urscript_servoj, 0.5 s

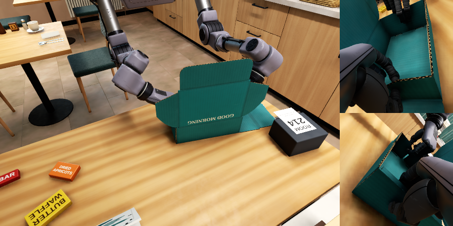R joints 25 -5 90 38 -94 -71, 562 -108 50, 18 12 -98, 17 97 15, 3, tips 15 40 122, 21 58 124, 5 59 124, -12 44 55, -28 40 51. L joints 41 -3 63 38 -94 -63, 605 123 42, -10 -9 -99, -30 95 -6, 0, tips 13 -37 109, 21 -49 109, 5 -45 62, -12 -43 56, -28 -40 50. Torso joints 438. Base. Camera 1101 -300 567, -71 25 -66, 36 93 -4
servoj([0.4331, -0.0870, 1.5725, 0.6684, -1.6390, -1.2448]) # right
rq_move(247) # right
set_thumb([0.015, 0.040, 0.122]) # right
set_index([0.021, 0.058, 0.124]) # right
set_middle([0.005, 0.059, 0.124]) # right
set_ring([-0.012, 0.044, 0.055]) # right
set_little([-0.028, 0.040, 0.051]) # right
servoj([0.7129, -0.0513, 1.1023, 0.6596, -1.6431, -1.0925]) # left
rq_move(255) # left
set_thumb([0.013, -0.037, 0.109]) # left
set_index([0.021, -0.049, 0.109]) # left
set_middle([0.005, -0.045, 0.062]) # left
set_ring([-0.012, -0.043, 0.056]) # left
set_little([-0.028, -0.040, 0.050]) # left
set_torso([0.438])
set_base([0.000, 0.000, 0.0000])

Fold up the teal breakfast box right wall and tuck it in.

servoj([0.4670, -0.0921, 1.4696, 0.6544, -1.6576, -1.2210]) # right
rq_move(255) # right
set_index([0.021, 0.059, 0.124]) # right
set_ring([-0.012, 0.043, 0.056]) # right
servoj([0.7093, -0.0528, 1.0890, 0.6608, -1.6505, -1.0886]) # left
set_thumb([0.025, -0.063, 0.091]) # left
set_index([0.020, -0.027, 0.088]) # left
set_middle([0.005, -0.045, 0.063]) # left
set_little([-0.027, -0.040, 0.051]) # left
set_torso([0.436])
set_base([0.000, 0.000, 0.0003])
